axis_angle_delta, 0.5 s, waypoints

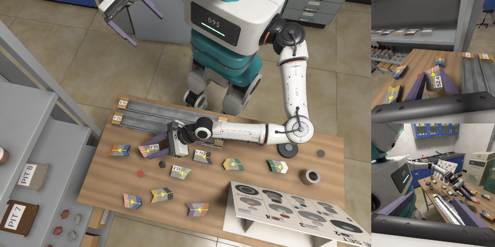R 293 -187 354, 1 92 -40, 96 -11 -25, 128. L 593 32 95, 58 -56 -59, -70 -72 0, 47. Base. Camera 725 333 1032, -30 -25 -92, -61 79 -2

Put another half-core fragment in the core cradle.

right position: 0.0 0.0 0.0; rotation: -0.96 -0.29 -0.07 0.1
left position: -18.3 6.8 -0.6; rotation: 0.01 0.00 -1.00 15.0; gripper: 3.5
base: 0.0 0.0 0.0
